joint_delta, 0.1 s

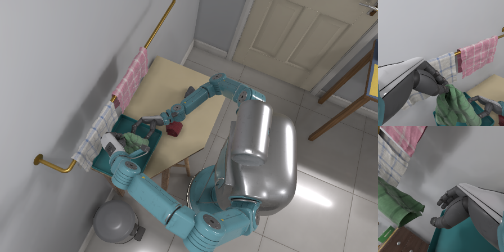R joints 35 43 -50 115 -19 -18 154, 541 -65 967, 29 96 -5, 96 -29 1, 37, tips 15 21 125, 21 72 125, 4 73 125. L joints 158 22 -144 85 2 32 174, 571 49 1230, -7 -55 -83, -91 38 -18, 0, tips 14 -36 126, 22 -48 125, 4 -48 126. Torso joints 258. Base. Camera 362 396 2213, -3 -41 -91, -98 -14 10

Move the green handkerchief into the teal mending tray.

R414418567505414472497498t500502500i500499500m500499500 L500500500500500500500501t502490498i499505498m500503498 B500500500
